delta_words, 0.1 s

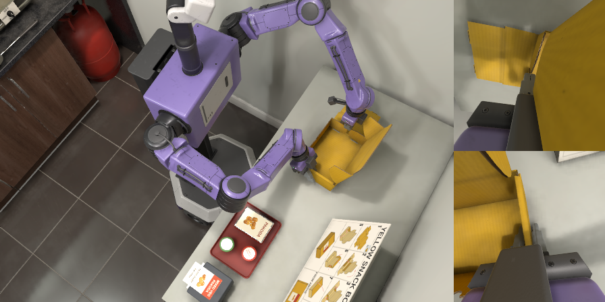R 208 1506 542, 40 84 -36, -61 -5 -79, 15. L 355 1458 727, 0 100 -1, -60 -1 -80, 0. Base. Camera 1531, -7 91 40, 100 8 0

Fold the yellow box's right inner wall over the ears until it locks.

R right 1 down 19 near 4 tipnear 1 close 2 L down 12 away 1 tipaway 0 open 5 B500500500
